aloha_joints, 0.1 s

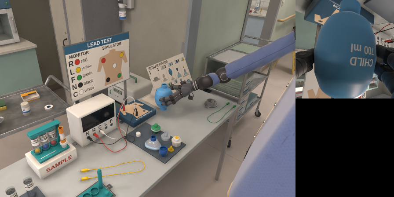R joints 83 69 -120 107 8 -2 -16, 821 -335 178, 69 57 -45, -65 76 -4, 89, tips 0 -57 177, 15 57 178, -15 53 178. Torso joints 810. Base. Camera 31 584 862, 61 -61 -50, -69 -72 2
[1.448, 1.206, -2.101, 1.873, 0.145, -0.032, -0.287, 0.59, 0.000, -0.057, 0.177, 0.015, 0.057, 0.178, -0.015, 0.053, 0.178, 0.810, 0.000, 0.000, 0.000]

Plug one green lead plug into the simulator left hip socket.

[1.474, 1.254, -2.133, 1.816, 0.148, 0.069, -0.298, 0.49, 0.000, -0.052, 0.177, 0.015, 0.053, 0.178, -0.015, 0.049, 0.178, 0.810, 0.000, 0.000, 0.000]
